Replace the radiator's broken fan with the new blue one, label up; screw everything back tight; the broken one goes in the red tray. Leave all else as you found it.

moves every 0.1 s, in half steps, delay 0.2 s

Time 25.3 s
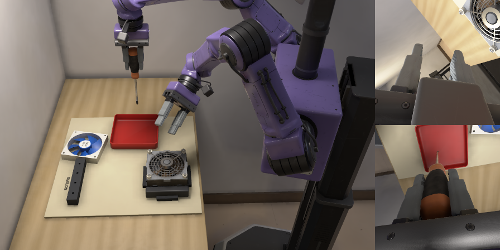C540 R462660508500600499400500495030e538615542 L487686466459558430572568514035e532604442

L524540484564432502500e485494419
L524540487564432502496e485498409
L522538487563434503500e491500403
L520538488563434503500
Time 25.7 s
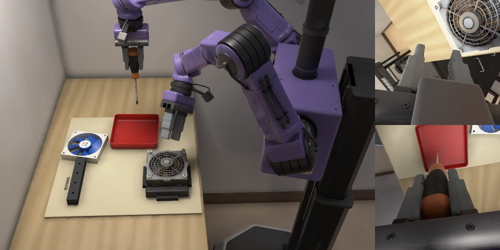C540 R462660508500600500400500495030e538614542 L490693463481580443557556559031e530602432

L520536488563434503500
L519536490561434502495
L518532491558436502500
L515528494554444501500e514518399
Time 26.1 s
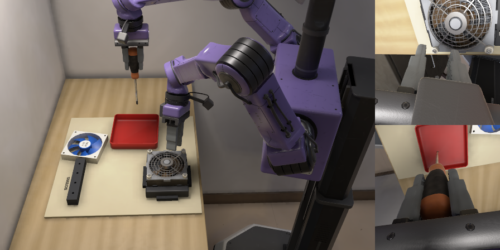C540 R462660508500600499400500495030e538614542 L493698461495595468530532590026e529602417

L511522496543454502500e514518415
L508516496530468502500
L504508498
hold
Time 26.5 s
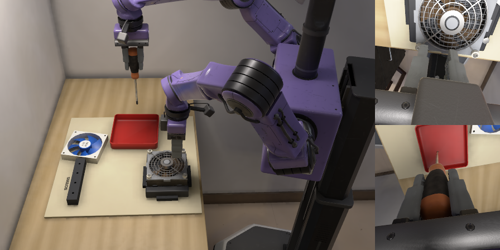C540 R462660508500600500400500495030e538614542 L496703460500600495501505600027e531604402

L502500501503498500500
hold
hold
hold
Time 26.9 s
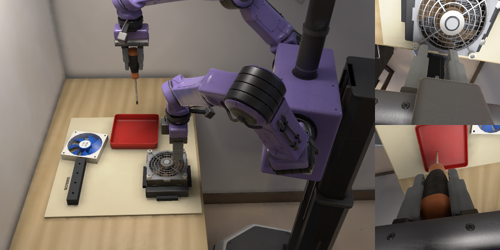C540 R462660508500600500400500495030e538614542 L496704460500600500496500600027e532605398

R500494500 L500494500
R502480501e499482502 L500482500e499482502
R502462501e499464502 L500462500e499464502
R502444501e500448500 L500446500e499446502
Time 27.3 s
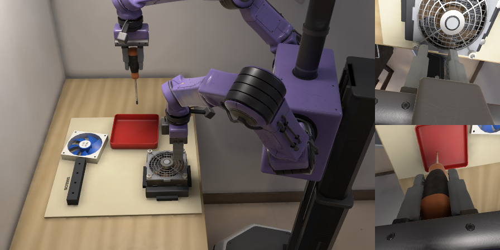C540 R462660508500600500400500495030e538614542 L496703460500600500496500600027e532606397

R500438500e500442500 L502440501e502440501
R500442500e500442500 L502444501e497442503
R500460500e500456500 L500460500e497456503
hold
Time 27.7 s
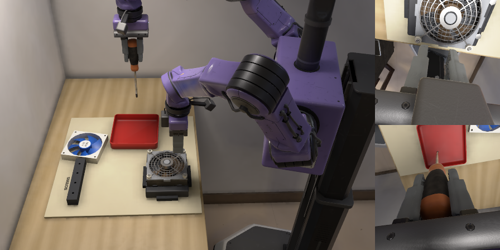C540 R462652508500600500400500495030e538608542 L496696460500600500496500600027e533599397

hold
hold
hold
hold
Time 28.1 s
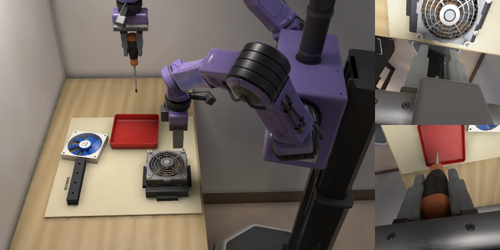C540 R462648508500600500400500495030e538603542 L496692460500600500496500600027e532594398

B500500503
B500500512
B500500526
R500498497500498500500 B500500540
L501500496 B500500552
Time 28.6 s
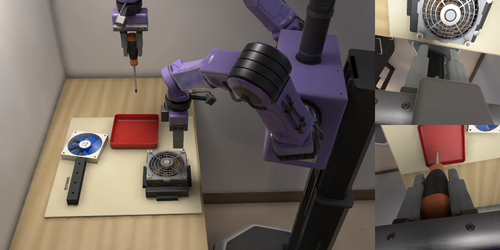C540 R462648507500600499400500494030e537603542 L496692459500600500495500600027e533594397

R501498493 B500500562
L503498497 B500500571
B500500578
B500500582
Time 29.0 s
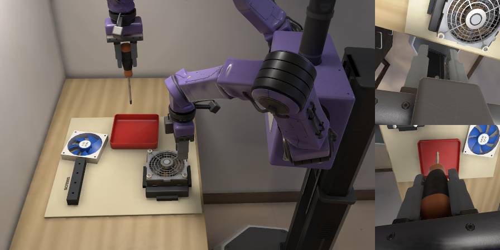C540 R459648489500600499402500480030e530603534 L500692446500600500482500598027e545594390

R501498498 L501500498 B500500585
L501500498 B500500584
B500500582
B500500577
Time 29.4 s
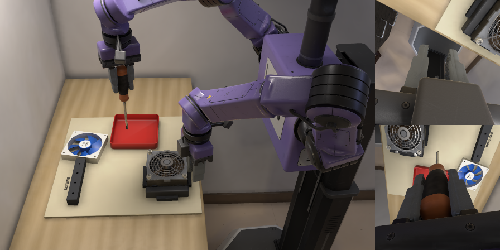C540 R461648459500600500409500459030e519603518 L510692426500600500461500592027e566594381

B500500571
B500500562
B500500552
B500500540
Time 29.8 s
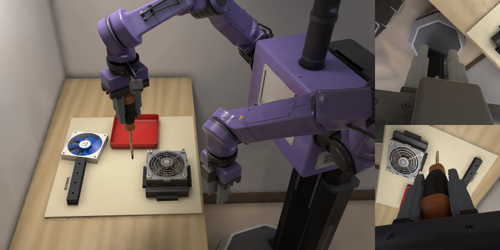C540 R468648430500600500420500441030e513603501 L523692409500600500442500581027e588594377

R499500504 B500500527
L497500503 B500500513
R498500506
hold
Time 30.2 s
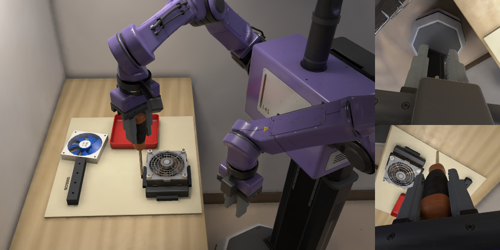C540 R475648415500600500427500431030e511603491 L532692401500600500432500574027e600594377

hold
hold
hold
R508506509500496500500
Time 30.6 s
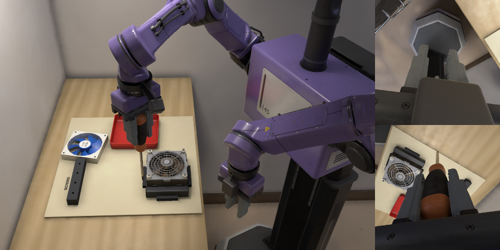C540 R475648415500600500428500431030e511603491 L532692401500600500432500573027e601594377

R516514521500492500500
R529530540500488500500
R542542559500488500500
R558556578500488500500
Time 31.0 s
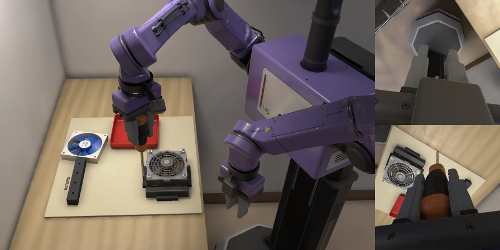C540 R476649416500600500429500430030e511602492 L532692400500600500432500573027e600594377

R567566591500488500500e507456606
R574574602500486500500e506464610
R578578606501486498500e505472606
R577578604501486498500e507480597
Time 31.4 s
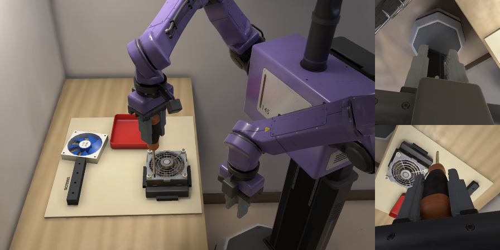C540 R483656426500600499433499426030e512595505 L532692400500600500432500573027e600594377

R572574598501486498500
R562564584501488498500
R554554569501486498500
R537536549501488498500
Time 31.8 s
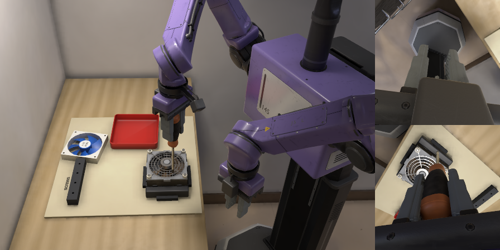C540 R494668441500600499439499421030e513591520 L532692401500600500432500573027e600594377

R522522529500488500500
hold
R503504505500494500500
R502500501
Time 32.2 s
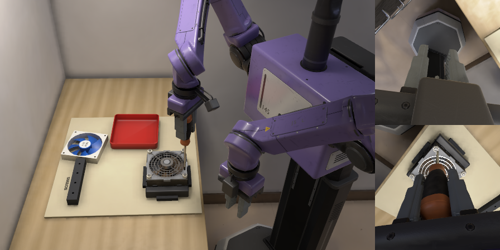C540 R501675451500600499444500417030e514590528 L532692401500600500432500573027e600594377

hold
hold
R498508499500484500500
R498516499500468500500e473516501
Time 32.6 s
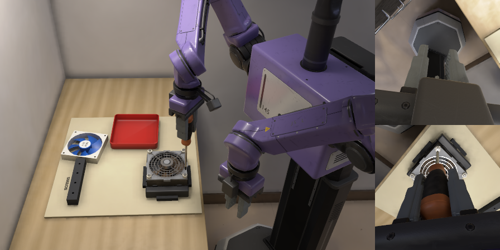C540 R502676451500600499446500416030e514590529 L532692401500600500432500573027e600594377

R498522499500454500500e463522500
R497524500500450500500e462524502
R499524502500462500500e472520500
R500522500500470500500
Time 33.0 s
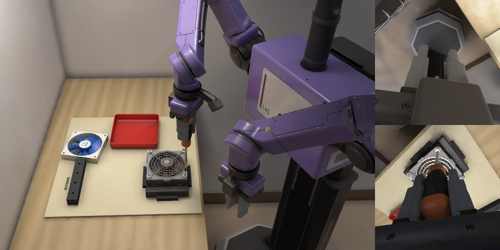C540 R502678451500600500457500410030e511592529 L532692401500600500432500573027e600594377

R502516501500444500500
R503508500500404500500e451540511
R500508500500366500500e436556517
R499506502501346498500e429566519
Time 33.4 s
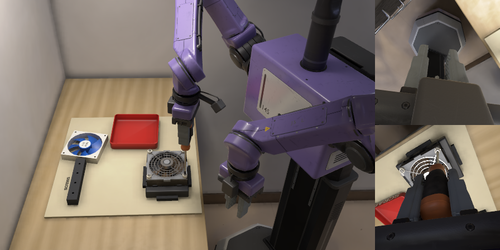C540 R501680451500600500477500403030e507595529 L532692401500600500432500573027e600594377

R497506500500338497500
R499506502500336497500e437568512
R499506502500336497500
R500506500500338497500e447570507
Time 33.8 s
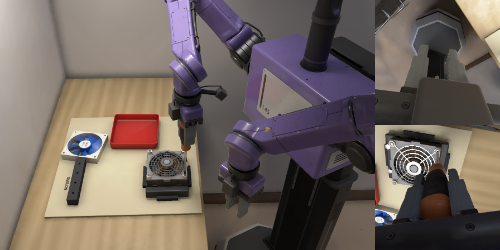C540 R502681451500600501548501412030e498603531 L532692401500600500432500573027e601594377

R497506500500338497500
R498506499501336498500e455570504
R500506500498336499500
R500506500498336499500e462570502
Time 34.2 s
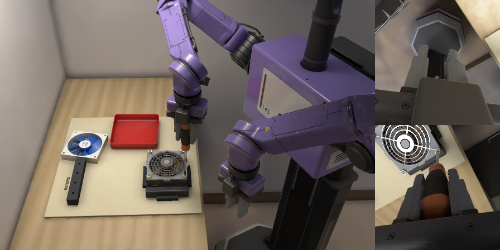C540 R502681451500600501598501479030e490612532 L532692401500600500432500573027e600594377

R500506500498336499500
R500506500498336499500e467572498
R498506499500336497500
R500506500500336497500
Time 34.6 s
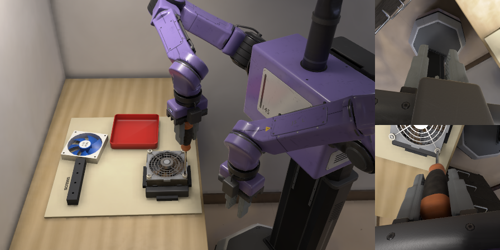C540 R502681451499600501580500560030e485622532 L533692401500600500432500573027e601594377

R500506500498336499500e478568492
R500506500498336499500
R500506500498336499500e481572492
R500506500498336499500
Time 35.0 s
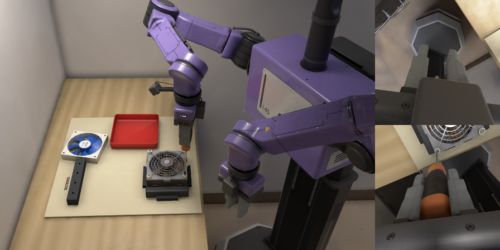C540 R501681451499600501507499600030e481631532 L532692401500600500432500573027e600594377

R500506500498336499500e486574486
R500506500498336499500
R500506500500336500500e490578481
R500506500500336500500
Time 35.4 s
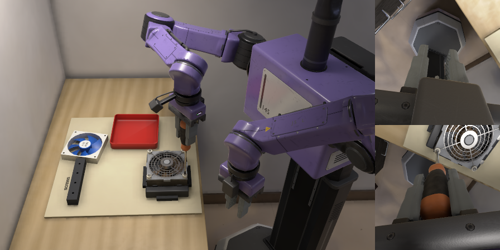C540 R501681451499600500429499570030e478640530 L532692401500600500432500573027e601594377

R500506500500336500500
R500506500498336499500
R500506500498336499500
R500506500498336499500
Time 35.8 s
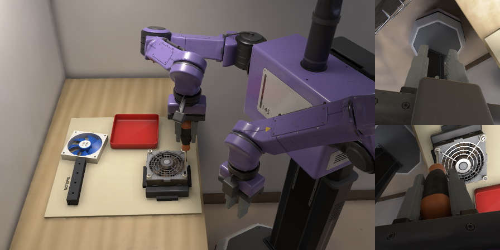C540 R501681451499600500400499492030e477651527 L533692400500600500432500573027e601594377

R500506500501336498500
R500506500500344500500
R500506500498382499500
hold
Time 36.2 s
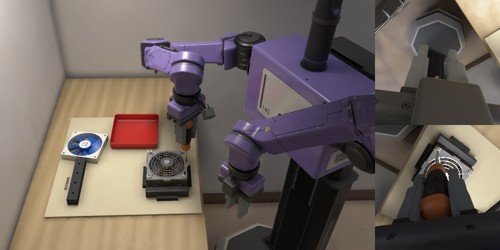C540 R501681451500600500441500420030e477658525 L532692401500600500432500573027e600594377

hold
hold
hold
R503506497501498498500
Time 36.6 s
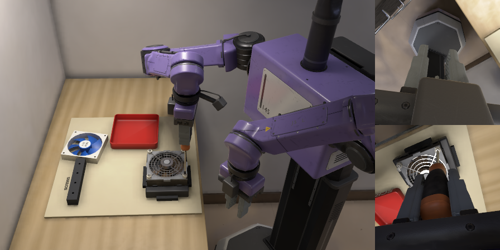C540 R501681451500600500487500401030e477663523 L532692401500600500432500573027e600594377

hold
hold
hold
R501498498
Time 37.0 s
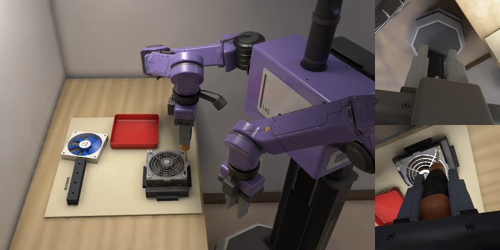C540 R501681451500600500488500401030e477662523 L532692401500600500432500573027e600594377

R501492498498508499500
R501492498498548499500
R503492500498594499500
R503494500498634499500
R502496501500652500500e498444524
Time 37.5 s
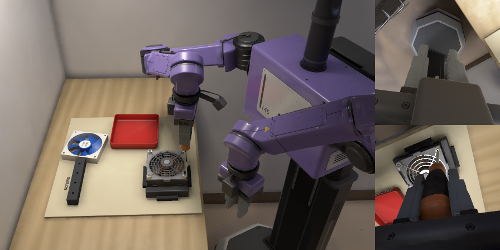C540 R501680451500600501484501401030e477661523 L532692401500600500432500573027e600594377

R500498500500660500500
R498498499500660500500
R498500499499662502500e503440524
R498498499499662502500
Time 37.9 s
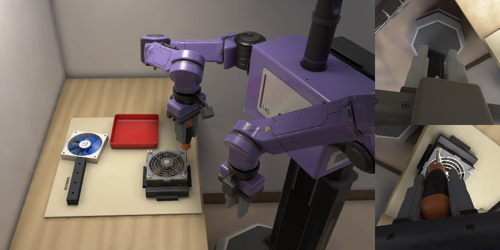C540 R502680451501600500422500437030e477654526 L532692401500600500432500573027e600594377

R500498500499662502500
R499498502500662500500e511436518
R500498500500662500500
R500500500500662500500e515440513
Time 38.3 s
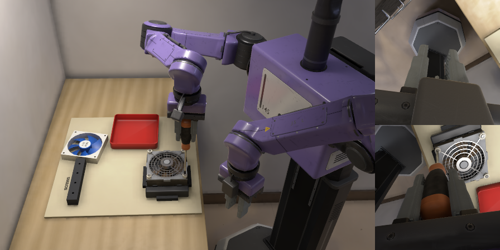C540 R501680451500600499402500518030e478644529 L532692401500600500432500573027e600594377

R500498500500662500500
R500500500500662500500e519438511
R502498501500662500500
R502498501500662500500e523440507
